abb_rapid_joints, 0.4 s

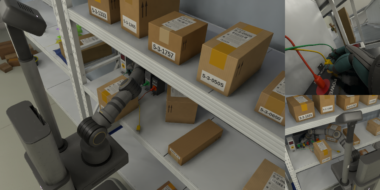R joints -3 68 55 54 -23 45 -70, 566 356 56, 27 5 -96, -11 99 2, 11, tips 15 25 105, 25 49 105, 6 49 105. Torso joints 450. Base. Camera -236 -681 1029, 49 57 -66, 76 -65 0
MoveAbsJ [-2.7,67.6,55.3,54.2,-22.5,45.2,-70.2], vmax, fine, tool0;
g_MoveTo 11.2;
Set_thumb [15.5,25.2,104.7];
Set_index [24.7,48.8,104.9];
Set_middle [6.5,49.3,104.6];
Set_torso [450.4];
Set_base [0.0,0.0,0.0];

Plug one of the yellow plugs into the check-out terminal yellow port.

MoveAbsJ [-3.1,68.4,55.1,52.4,-22.8,45.5,-70.8], vmax, fine, tool0;
g_MoveTo 0.0;
Set_thumb [18.5,63.8,82.7];
Set_index [16.1,31.4,96.5];
Set_middle [4.3,31.0,94.5];
Set_base [0.2,0.0,0.0];
